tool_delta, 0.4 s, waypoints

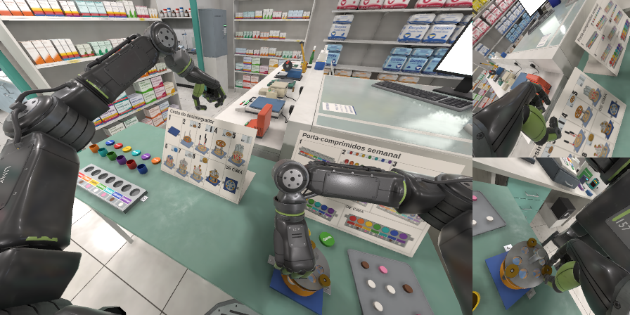R 133 439 122, 0 100 0, 8 0 -100, 9, tips 14 31 124, 16 63 125, 7 45 69, -10 42 61, -22 41 56. L -88 232 522, 1 100 0, -87 0 -49, 16, tips 17 -25 107, 17 -69 108, 7 -44 74, -10 -41 66, -21 -39 60. Base. Camera 553, 0 65 76, 100 0 0

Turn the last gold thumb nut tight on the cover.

R500500500500500500507t500496500i501505500m500500500r500500500l500500500 L500500500500500500501t499500500i500501500m500500499r500500500l500500500 B500500500
